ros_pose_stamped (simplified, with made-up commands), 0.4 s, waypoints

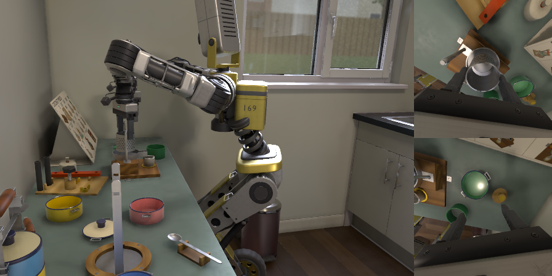R 460 -140 162, 0 0 -100, 77 -64 0, 80. L 393 94 146, 0 0 -100, 74 -67 0, 69. Base. Camera -85 1312 465, 13 -96 -25, -99 -14 3
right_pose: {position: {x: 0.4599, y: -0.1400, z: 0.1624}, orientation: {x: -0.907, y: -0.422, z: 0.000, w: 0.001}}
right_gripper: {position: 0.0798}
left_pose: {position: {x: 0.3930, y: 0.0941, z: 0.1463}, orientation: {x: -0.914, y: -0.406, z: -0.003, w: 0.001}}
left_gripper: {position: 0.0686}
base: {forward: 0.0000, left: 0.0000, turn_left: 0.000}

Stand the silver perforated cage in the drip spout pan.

right_pose: {position: {x: 0.4601, y: -0.1403, z: 0.1625}, orientation: {x: -0.907, y: -0.422, z: 0.000, w: 0.001}}
left_pose: {position: {x: 0.3932, y: 0.0940, z: 0.1243}, orientation: {x: -0.914, y: -0.406, z: -0.003, w: 0.001}}
left_gripper: {position: 0.0627}
